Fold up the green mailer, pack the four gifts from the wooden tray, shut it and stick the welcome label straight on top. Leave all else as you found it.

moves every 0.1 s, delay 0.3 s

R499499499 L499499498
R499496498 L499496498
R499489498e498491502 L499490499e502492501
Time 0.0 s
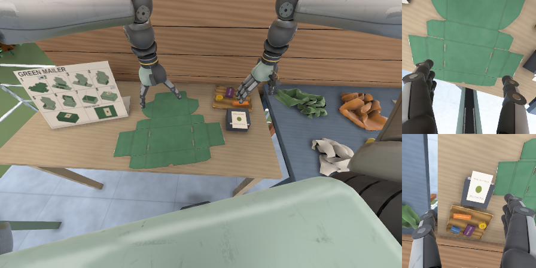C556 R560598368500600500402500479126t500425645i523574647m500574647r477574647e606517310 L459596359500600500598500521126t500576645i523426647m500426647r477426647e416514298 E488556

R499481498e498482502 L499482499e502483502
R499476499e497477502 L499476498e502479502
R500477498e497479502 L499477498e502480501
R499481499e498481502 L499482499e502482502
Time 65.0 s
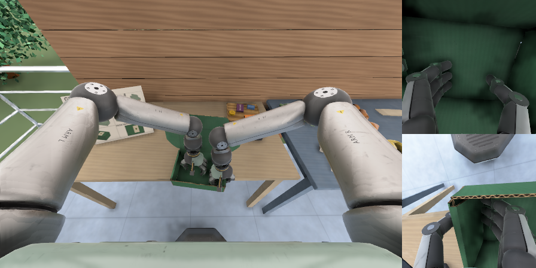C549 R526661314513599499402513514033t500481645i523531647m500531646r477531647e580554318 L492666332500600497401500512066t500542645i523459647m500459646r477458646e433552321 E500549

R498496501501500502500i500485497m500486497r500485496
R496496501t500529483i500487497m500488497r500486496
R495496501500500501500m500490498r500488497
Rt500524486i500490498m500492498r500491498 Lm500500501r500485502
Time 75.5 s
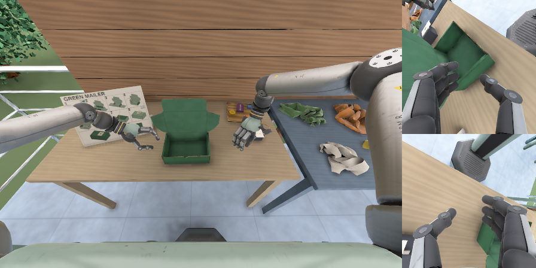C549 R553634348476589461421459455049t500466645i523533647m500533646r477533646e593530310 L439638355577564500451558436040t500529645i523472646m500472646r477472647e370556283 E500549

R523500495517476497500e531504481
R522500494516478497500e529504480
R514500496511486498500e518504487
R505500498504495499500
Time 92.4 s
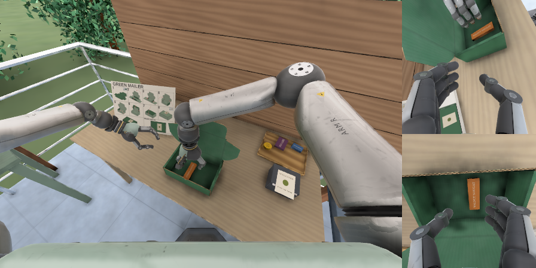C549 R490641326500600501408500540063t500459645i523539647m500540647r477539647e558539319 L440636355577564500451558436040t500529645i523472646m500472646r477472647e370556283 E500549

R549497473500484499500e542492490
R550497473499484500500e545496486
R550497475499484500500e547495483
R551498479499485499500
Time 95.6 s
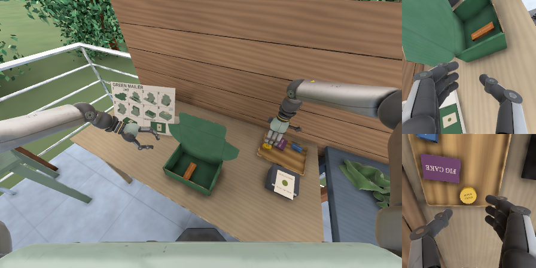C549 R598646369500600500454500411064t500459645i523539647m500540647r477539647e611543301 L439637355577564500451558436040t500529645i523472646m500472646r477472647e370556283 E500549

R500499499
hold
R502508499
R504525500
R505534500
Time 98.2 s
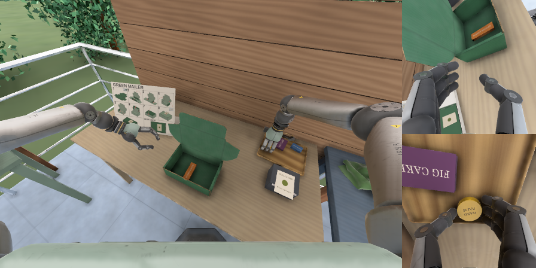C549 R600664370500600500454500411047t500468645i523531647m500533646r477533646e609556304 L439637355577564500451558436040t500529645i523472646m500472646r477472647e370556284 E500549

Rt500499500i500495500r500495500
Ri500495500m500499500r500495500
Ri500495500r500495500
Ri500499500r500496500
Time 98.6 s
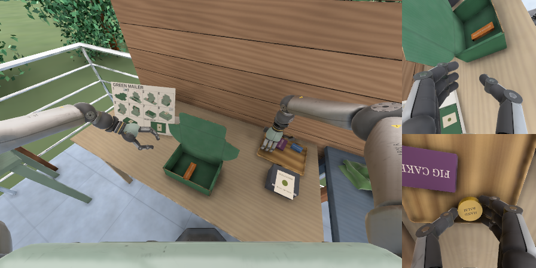C549 R600664370500600500454500411045t500470645i523527647m500533647r477529646e609556304 L439637355577564500451558436040t500529645i523472646m500472646r477472647e370556284 E500549

Rr500496500
Rr500496500
Rr500496500
Rr500496500
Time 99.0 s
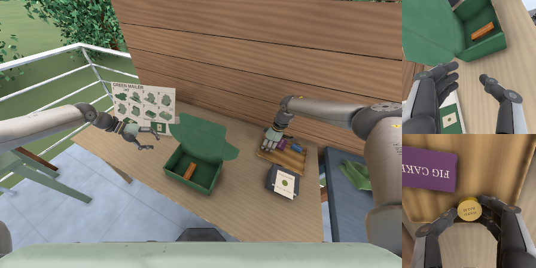C549 R600664370500600500454500411046t500469645i523525647m500532646r477524646e609556304 L439637355577564500451558436040t500529645i523472646m500472646r477472647e370556284 E500549

Rr500495500
hold
Rr500495500
Rr500495500
hold
R502501499r500495500
R502499499r500495500
R501493499t500504499i500498499m500498500r500499499
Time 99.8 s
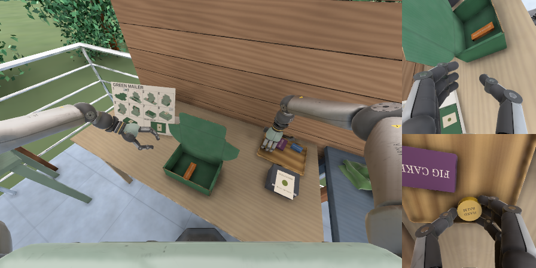C549 R600664370500600500454500411046t500469645i523525647m500532646r477518647e609556304 L439637355577564500451558436040t500529645i523472646m500472646r477472647e370557284 E500549

R500483499t500512497i500494498m500495499r500496498
R500471499t500516496i500492498m500493499r500495498
R500461498t500514496
R500466498t500514496i500492498m500492498r500494498
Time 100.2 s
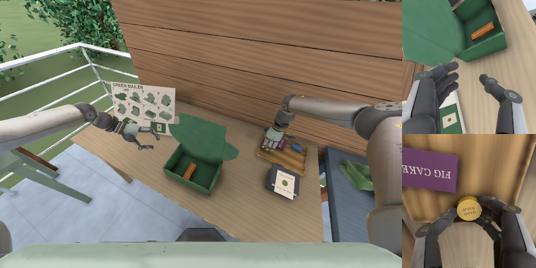C549 R600662369500600500454500411045t500469645i523524646m500532646r477516647e609555303 L439637355577564500451558435040t500529645i523472646m500472646r477472647e370556283 E500549

R500483499t500515496i500491498m500491498
R500496499t500516496i500490498m500490498r500494498
Rt500516495
Ri500489497
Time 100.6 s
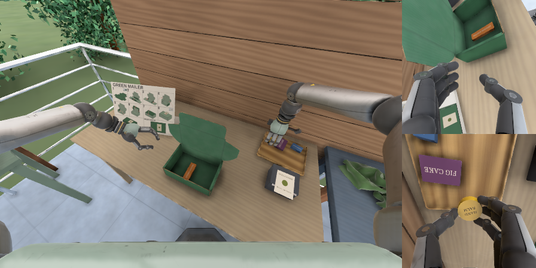C549 R600649370500600501454501411042t500472644i523524646m500531646r477515646e612548301 L439637355577564500451559436040t500529645i523472646m500472646r477472647e370556284 E500549

R497492494500502500500t500517495m500489498r500494498
R492480486500505500500
R485477475500509500500
R478485464500513500500t500518495
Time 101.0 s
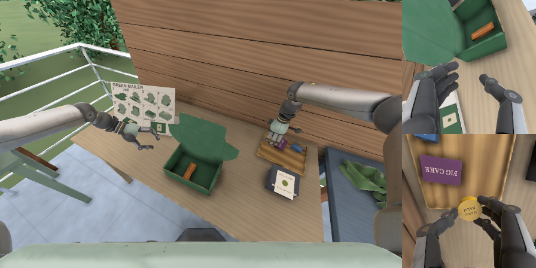C549 R600648369500600500454500411042t500472644i523524647m500531646r477515646e612547301 L439637355577564500451558435040t500529645i523472646m500472646r477472647e370556283 E500549

R473493458500516500500t500518494i500488497m500488498r500493498e517496483
R471496456500517500500
R471496455499517501500
R472496455499517501500e508495490
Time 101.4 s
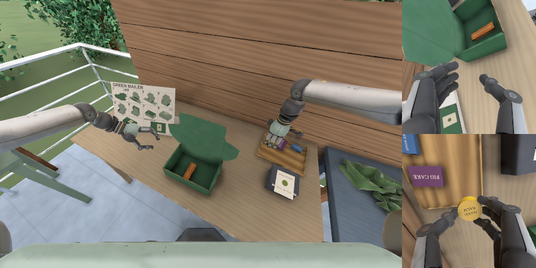C549 R592641357500600501440501420042t500472645i523524647m500531646r477514646e619544295 L439637355577564500451558436040t500529645i523472646m500472646r477472647e370556283 E500549

R471497455500517500500e505491493
R471497455500517500500
R472497454499517501500
R471496455499517501500
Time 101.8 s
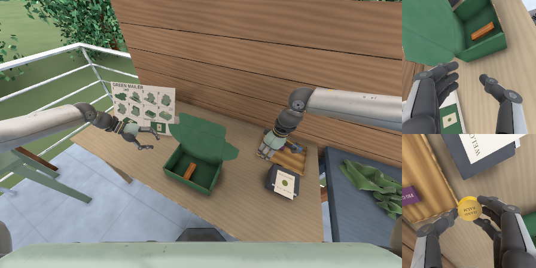C549 R579640338501600500422501438042t500472644i523524647m500531647r477514646e625542287 L439637355577564500451558436040t500529645i523472646m500472646r477472647e369557284 E500549

R471496456500517501500e496498504
R472497456500517500500e492490509
R468497461499517500500e483489518
R463497471499517501500e475491525
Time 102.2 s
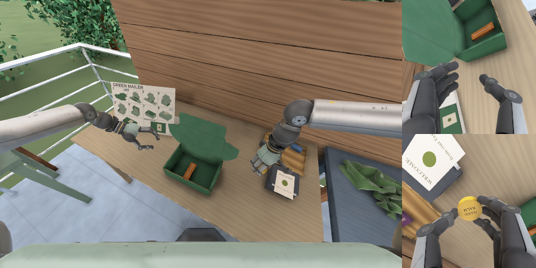C549 R567638319500600500409501460042t500472644i523524647m500531647r477514646e627542286 L439637355577564500451558436040t500529645i523472646m500472646r477472647e370556284 E500549

R458498483500517501500
R453499494500517500500
R449500502499517500500
R448500506500517501500
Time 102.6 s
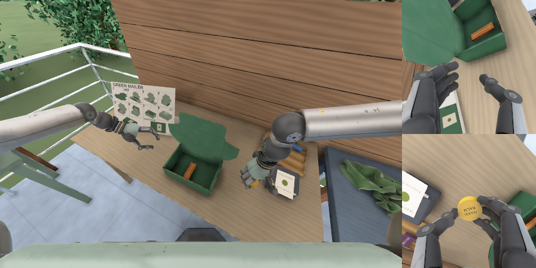C549 R552637304500600500401500484042t500472644i523524647m500531647r477514646e620538293 L439637355577564500451558436040t500529645i523472646m500472646r477472647e370556284 E500549

R448500508500517501500e446494526
R449501510500517501500e444488521
R450501513501517501500e446494516
R451501513501517501500
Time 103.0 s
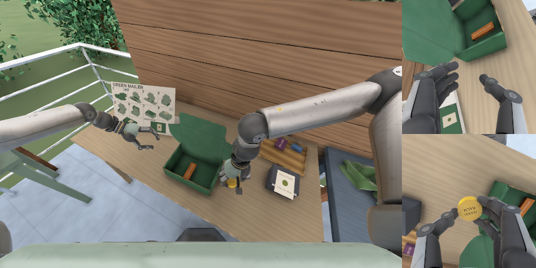C549 R530637305501600500400501510042t500472644i523524647m500531647r477514646e599537308 L439637355577564500451558435040t500529645i523472646m500472646r477472647e370556284 E500549

R455506513500515501500m500488497r500495498
R463512511500512500500
R473522508500508500500
R485532504501504501500
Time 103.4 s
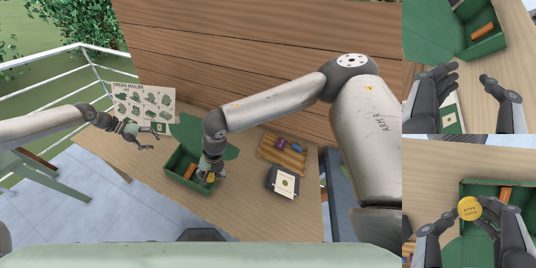C549 R507638311500600500406500535042t500472644i523524647m500531647r477514646e576535316 L439637355577564500451558436040t500529645i523472646m500472646r477472647e370556284 E500549

R495538501
R500537500
R502531499
R502524499
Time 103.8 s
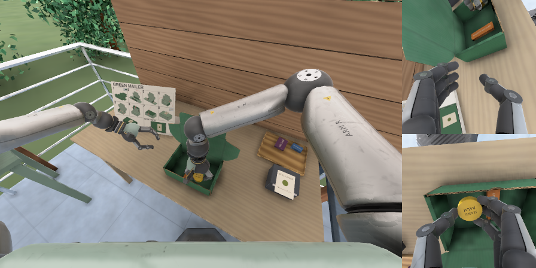C549 R497650314501600500410501544041t500472644i523524647m500531646r477514646e563544319 L440637355577564500451558436040t500529645i523472646m500472646r477472647e370556284 E500549

R501516499
hold
hold
hold
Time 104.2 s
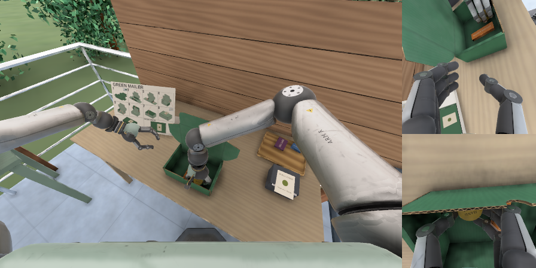C549 R497663314500600500410500544041t500472644i523524647m500531646r477514646e561554320 L440637355577564500451558436040t500529645i523472646m500472646r477472647e370556283 E500549

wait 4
Rt500509498i500494499m500494499r500498500
R501500499t500499500i500499500m500499500r500499500
Ri500501500m500501500r500501500
R501500499
Rt500500499i500501500m500501500r500502500
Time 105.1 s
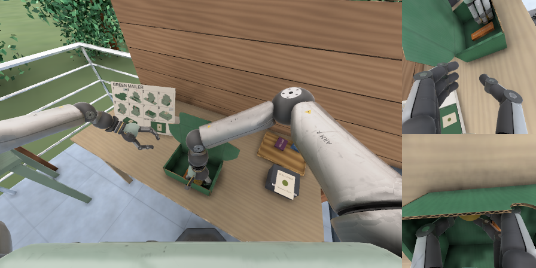C549 R497664314500600500410500544042t500472644i523524647m500531646r477514646e561555320 L440637355577564500451558436040t500529645i523472646m500472646r477472647e370556284 E500549

Rt500499500i500501500m500501500r500502500
Rt500495500i500505500m500505500r500506500
R501498499t500491500i500511499m500508500r500515500
R501491499t500489500i500514499m500511500r500523500
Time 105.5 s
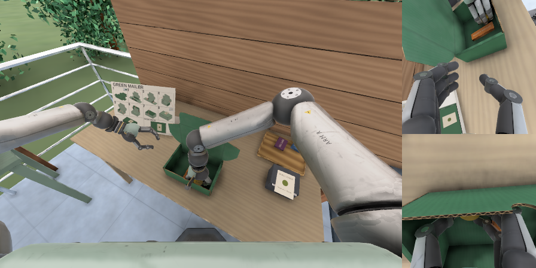C549 R497664315500600500410500544046t500470645i523526647m500533647r477515646e561555320 L440637355577564500451558436040t500529645i523472646m500472646r477472647e370556284 E500549

R501483499t500488500i500513499m500511500r500522500
R502471499t500489500i500509500m500509500r500515500
R504460498t500491500m500504500
R509457496t500497500m500501500
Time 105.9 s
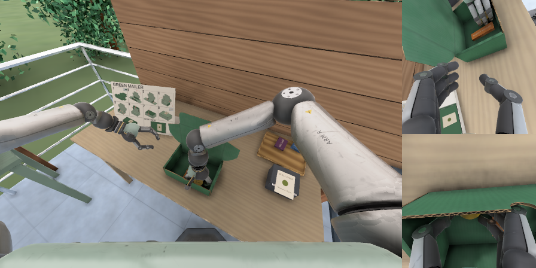C549 R497662314500600500410500544059t500463645i523535647m500540647r477528646e561554320 L440637355577564500451558436040t500529645i523472646m500472646r477472647e370556283 E500549

R517461493t500501500m500499500e517466496
R529471491500501500500m500498500e524464493
R540482488499502500500m500497500e535477491
R547490485499502500500m500497500e543490489
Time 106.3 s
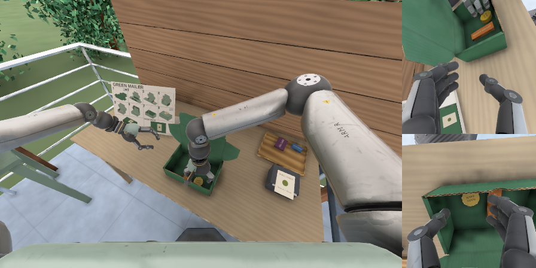C549 R499647314500600500410500544077t500453645i523543646m500547647r477543646e566545319 L440637355577564500451558436040t500529645i523472646m500472646r477472647e370556284 E500549

R551494485500502500500e547495486
R552496486500503500500e549497482
R552497487
R552498490499502499500
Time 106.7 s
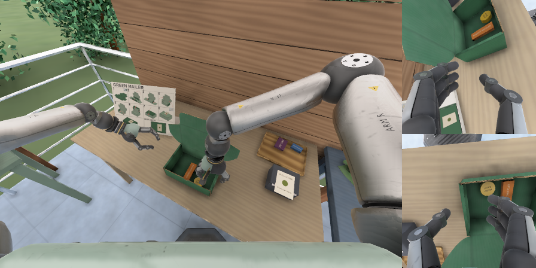C549 R515639309500600500411500546073t500454645i523544647m500545647r477543646e581534315 L440638355577564500451558436040t500529645i523472646m500472646r477472647e370557284 E500549

R553499493499502499500
R552499498500502500500
R550500504500502500500e543503463
R545501514500503499500
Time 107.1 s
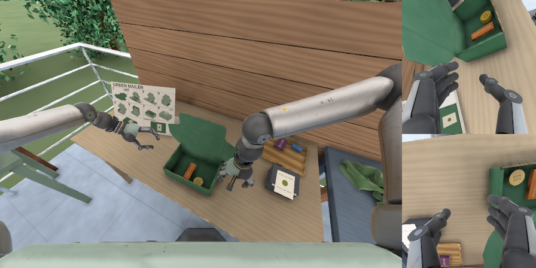C549 R534637304500600500413499548072t500455645i523544647m500544647r477543646e603534305 L439637355577564500451558436040t500529645i523472646m500472646r477472647e370556284 E500549

R542502525500503499500
R539502533500502499500
R537502537500502499500
R536502537500502500500
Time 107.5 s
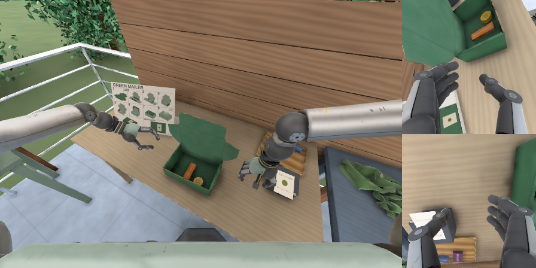C549 R558638307500600500415500552072t500455645i523544647m500544647r477543646e623535290 L439637355577564500451558436040t500529645i523472646m500472646r477472647e370557284 E500549

R536502537500502500500
R537502538501503499500
R536502537501503499500
R536502538
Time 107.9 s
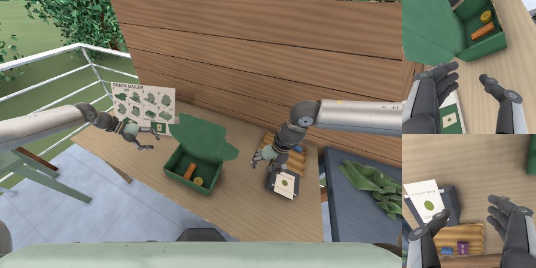C549 R575639322500600499416500555072t500455645i523544647m500544647r477543646e629538282 L439637355577564500451558435040t500529645i523472646m500472646r477472647e370557284 E500549

R536502538500502500500
R536502537500503500500
R536502538e485499518
R535501538501502499500
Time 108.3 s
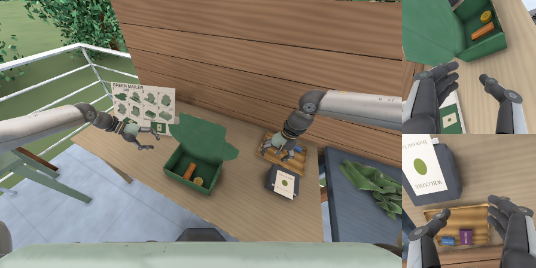C549 R591640339500600500418500558072t500455645i523544647m500544647r477543646e629539283 L439637355577564500451558436040t500529645i523472646m500472646r477472647e370557284 E500549

R535501537501503499500
R535502537
R535503536501502499500
R530508530
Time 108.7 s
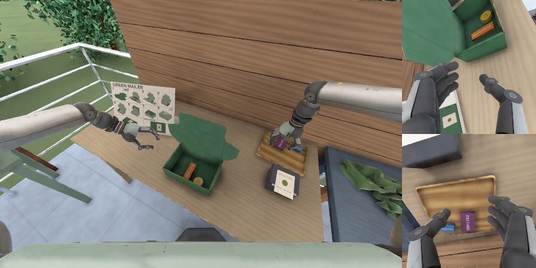C549 R606641356499600499420500560072t500455645i523544647m500544647r477543646e623539290 L439637355576564500451558436040t500529645i523472646m500472646r477472647e369556284 E500549

R522511523501502499500e467530527
R512508512e477523517
hold
hold
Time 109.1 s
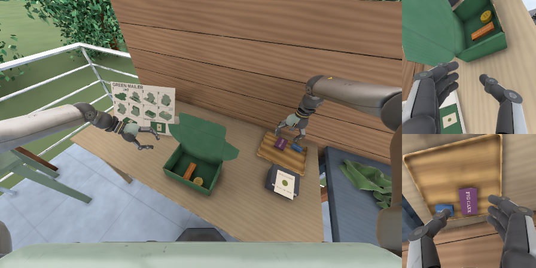C549 R620642370500600499422500563072t500455645i523544647m500544647r477543646e611545302 L439637355576564500451558436040t500529645i523472646m500472646r477472647e369556283 E500549

hold
hold
hold
hold
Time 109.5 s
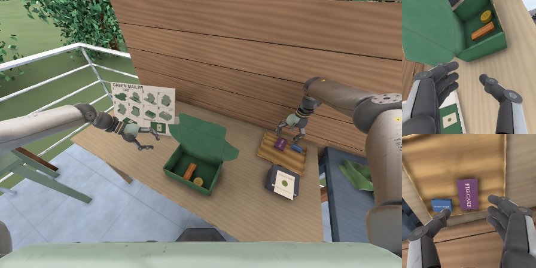C549 R624646375500600500423500564072t500455645i523544647m500544647r477543646e606551305 L439638355577564500451558436040t500529645i523472646m500472646r477472647e370557283 E500549

R499500498
hold
hold
hold
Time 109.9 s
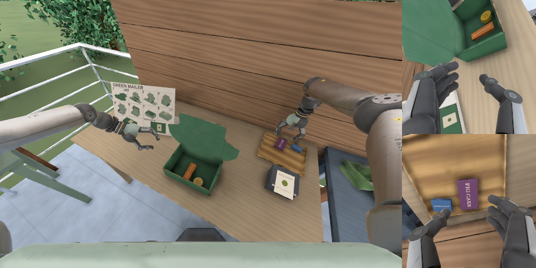C549 R624646375500600500423500564072t500455645i523544647m500544647r477543646e606551305 L439638355577564500451558435040t500529645i523472646m500472646r477472647e370557283 E500549

R497515495
R496531493
R497535493
R498530496
R499523497
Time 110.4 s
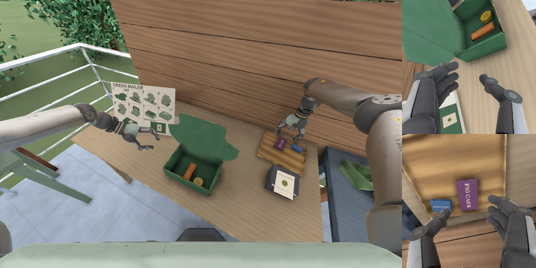C549 R623649375500600500423500564072t500455645i523544647m500544647r477543646e607552305 L439638355577564500451558436040t500529645i523472646m500472646r477472647e370557283 E500549

R500516498
R499508499
hold
R500501497
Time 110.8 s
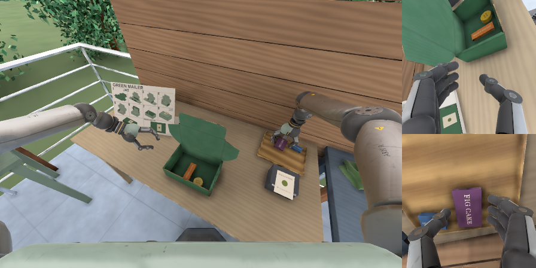C549 R622662373500600500423500564072t500455645i523544647m500544647r477543646e605560306 L439638355577564500451558436040t500529645i523472646m500472646r477472647e369557283 E500549

hold
hold
R500500498t500502500i500498500m500498500r500498500
Rt500505500i500495500m500495500r500495500
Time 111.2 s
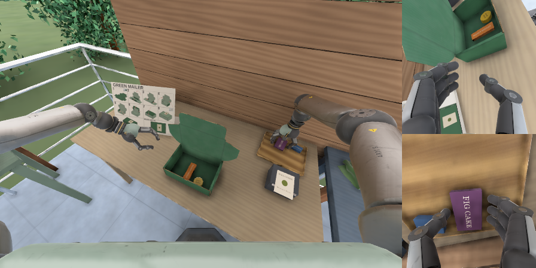C549 R623664374500600501423499564071t500455645i523543646m500543646r477543646e604562306 L439638355577564500451558436040t500529645i523472646m500472646r477472647e370557284 E500549

hold
Rt500505500i500495500m500495500r500495500
Rt500505500i500495500m500495500r500495500
Rt500505500i500495500m500495500r500495500
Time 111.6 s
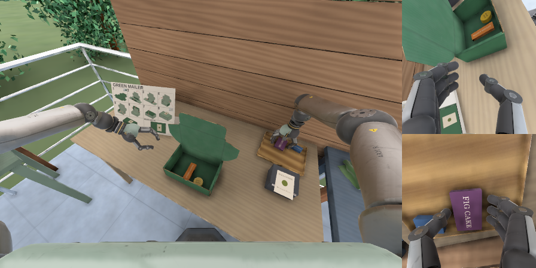C549 R622664374499600501423499564069t500456645i523542646m500543646r477542646e604562306 L439638355577564500451558436040t500529645i523472646m500472646r477472647e370557284 E500549

Rt500505500i500495500m500495500r500495500
Rt500505500i500495500m500495500r500495500
Rt500505500i500495500m500495500r500495500
Rt500499500i500495500m500495500r500500501
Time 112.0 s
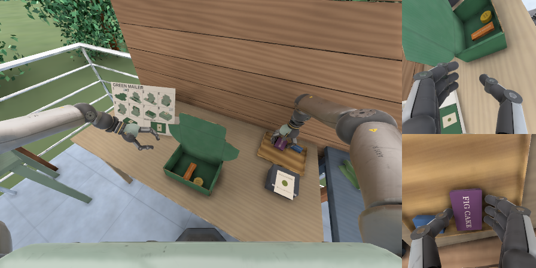C549 R622664374500600501423499564060t500461645i523538646m500538646r477536646e604562306 L439638355577564500451558436040t500529645i523472646m500472646r477472647e370557284 E500549

Rt500499500i500495500m500495500
Rt500501500i500500501m500500501r500499500
Rt500510498i500499500m500498500r500495499
R500500497t500518496i500495499m500495499r500491498
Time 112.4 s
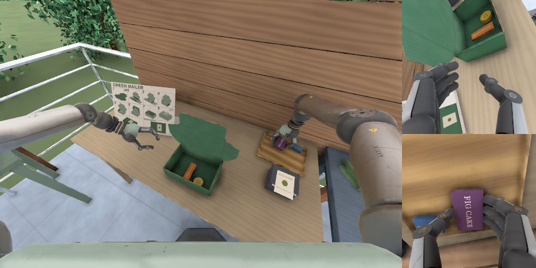C549 R622664374500600501423499564053t500464645i523534646m500534646r477534647e604562306 L439638355577564500451558436040t500529645i523472646m500472646r477472647e370557284 E500549

R500500497t500522494i500491498m500491498r500490498
Rt500520495r500490498
R500498497t500520495i500489498m500489498r500489498
R500494497
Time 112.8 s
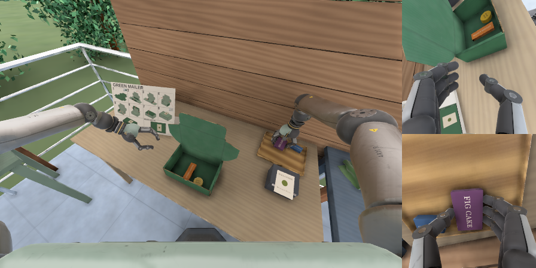C549 R622664374500600501423499564051t500465645i523533647m500533647r477533646e604562306 L439638355577564500451558436040t500529645i523472646m500472646r477472647e370557284 E500549

R500485498
R500476498
R499466498
R499462498
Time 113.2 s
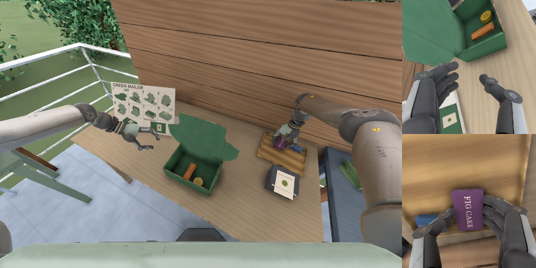C549 R622663373500600500423500564050t500466644i523533646m500533646r477533646e605561305 L439638355577564500451558435040t500529645i523472646m500472646r477472647e369557283 E500549

R499474498
hold
hold
hold
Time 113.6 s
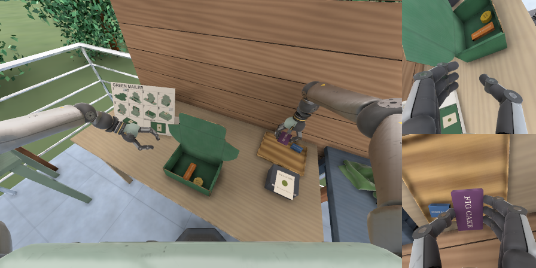C549 R622649374500600501423500564050t500466644i523533646m500533646r477533646e609553304 L439638355577564500451558436040t500529645i523472646m500472646r477472647e370557283 E500549

R493486490
R484474480500499500500e522478482
R474478469500498500500e528479475
R466490461500498500500e526488474
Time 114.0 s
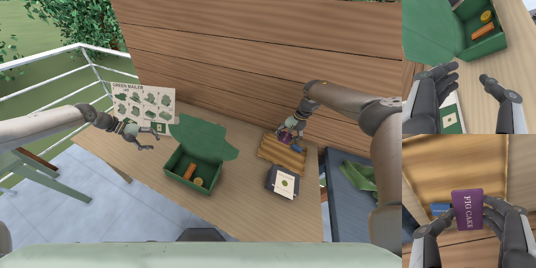C549 R622648373500600500423500564050t500466644i523533646m500533646r477533646e609552303 L439638355577564500451558435040t500529645i523472646m500472646r477472647e369556283 E500549

R463496459499498501500
R462497459499497501500
R461497460
R461497459500498501500
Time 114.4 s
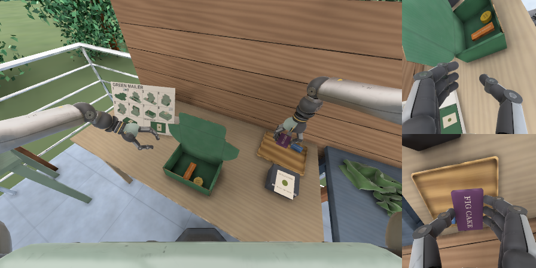C549 R612640362501600501422500562050t500466644i523533646m500533646r477533646e621543292 L439637355577564500451558436040t500529645i523472646m500472646r477472647e369556283 E500549

R462497458500497501500
R462497458499497500500
R462497458499497500500e502498498
R462497459e498497502
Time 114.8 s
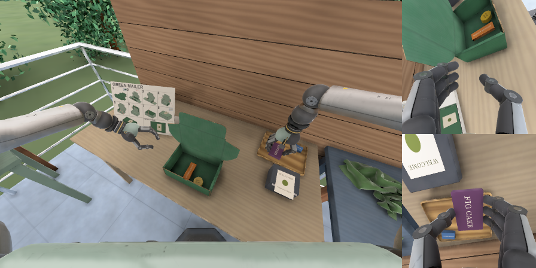C549 R595639344500600500419500559050t500466644i523533646m500533646r477533646e629543283 L439637355577564500451558436040t500529645i523472646m500472646r477472647e369556283 E500549

R462497460500498501500e497498504
R462497459499497501500e493494509
R462496459499497501500e488488514
R462496460e483490519
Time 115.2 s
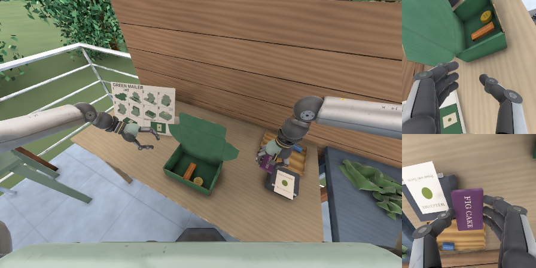C549 R577639324501600500417500556050t500466644i523533646m500533646r477533646e630543281 L439637355577564500451558436040t500529645i523472646m500472646r477472647e370556284 E500549

R459497468500498500500e475494528
R455498477500497500500e466495536
R450499489499497501500e455496540
R446499499499497501500e448497540
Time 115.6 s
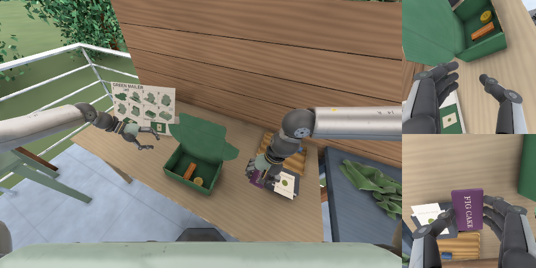C549 R560637307501600500415500553050t500466644i523533646m500533646r477533646e626539286 L439637355577564500451558436040t500529645i523472646m500472646r477472647e370556284 E500549

R447500507e446499535
R448500512500498501500e448499528
R450500518501497501500e450498522
R453501524501497500500e449492518
